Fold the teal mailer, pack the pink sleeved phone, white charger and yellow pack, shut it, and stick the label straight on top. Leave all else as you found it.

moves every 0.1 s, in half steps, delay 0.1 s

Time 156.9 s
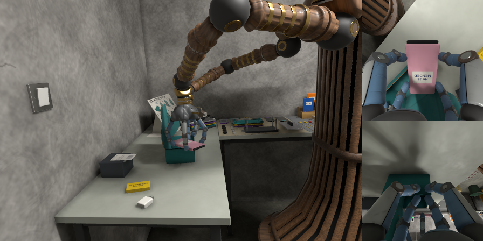C512 R504591564498584446568462437024t500478679i521500678m499522679r478501679e583498664 L499580504500600500485500401110t500566679i564498678m502436678r436502678e533464420

Rm504498500 L494498593500542500500e472522584
L486504575502544499500e479524569
Rm504498500 L481506560503544501500
L479510550501544502500
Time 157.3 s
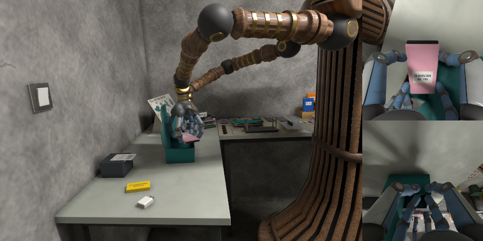C512 R504591564498584446568462437024t500478679i521500678m499522679r478501679e583498664 L497580524500600500453500412110t500566679i564498678m502436678r436502678e528468435

Rr501494500 L480514547501544502500
L480520541501538502500
L485532529501526502500e494528538
Rm505498499e494504494 L488542515503516501500e495532529
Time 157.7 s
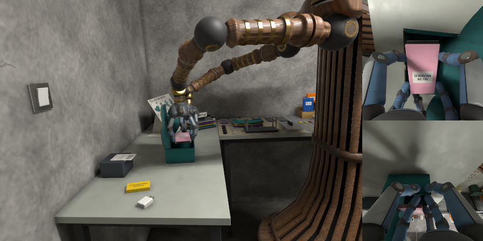C512 R504591564498584446568462437024t500478679i521500678m499521679r478500679e583498664 L493585534500600500429500430110t500566679i564498678m502436678r436502678e526475445

L493552505e498538518
L495554498
Rm505499500 L497550497
Rr501494501 L499542498
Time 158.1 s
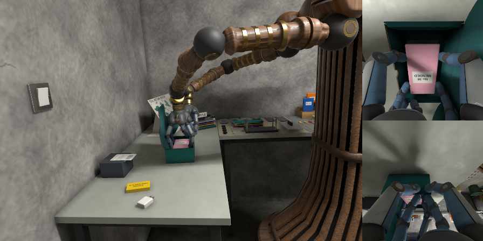C512 R504591564497584446568462437023t500478679i521500678m500521679r479500679e583498664 L491596536500600501425500433110t500566679i564498678m502436678r436502678e526482448

L501534497
L501526497
Rr500494500 L501524497500500500500
L502520499e500512513
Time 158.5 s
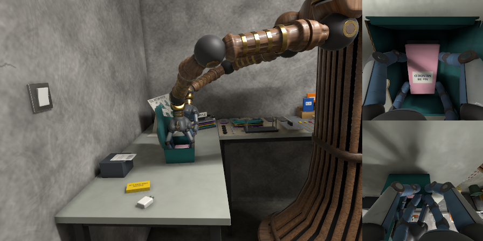C512 R504590564497584446568462437024t500478679i521500678m500521679r479500679e583498664 L490603536499600500426499433110t500566679i564498678m502436678r436502678e526487449

Le500508506
hold
hold
hold
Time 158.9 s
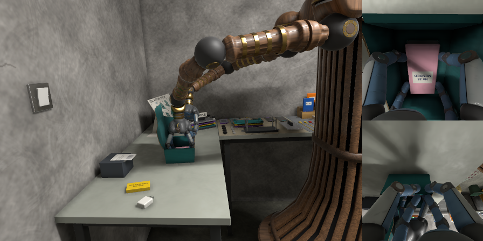C512 R504590564497584446568462437023t500478679i521500678m500521679r479500679e583498664 L491605536499600499426499433110t500566679i564498678m502436678r436502678e526487450

Rm505500500 Lt500493499i490504499m496510499r510496499
Lt500501500i499500500m500501500r501500500
Li501500500m500499500r499500500
Lt500501500i501500500m499498500r498499500
Lt500502500i502500500m499497500r497499500
Rr499494501 Lt500503500i503500500m499497500r496499500
Lt500509499i510501499m498489499r489498499
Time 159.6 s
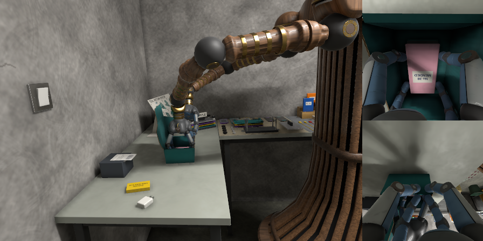C512 R504590564497584446568462437024t500478679i521500678m500521679r479500679e583498664 L491605536499600499426499433114t500568679i566498679m503435679r435503679e526487450

Lt500512499i513502499m497486499r486497499
Rm505500500 Lt500512499i515501499m497484499r485497499
Lt500511499i515500499m499485499r487498499
Lt500509499i515498498m501487499r489500499
